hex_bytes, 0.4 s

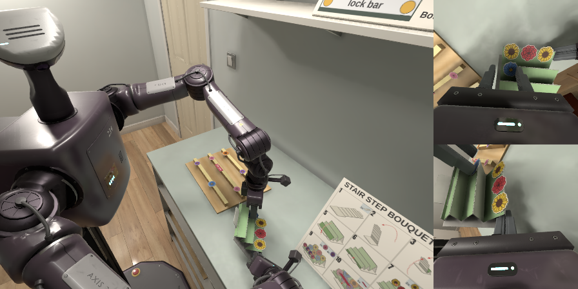R 100 739 412, -21 51 84, 77 61 -17, 0. L 103 662 524, 0 100 -1, -20 -1 -98, 42. Base. Camera 787, -2 59 81, 100 4 0

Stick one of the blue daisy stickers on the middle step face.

8057FF807800800800FF58027538498008008009EB800800800
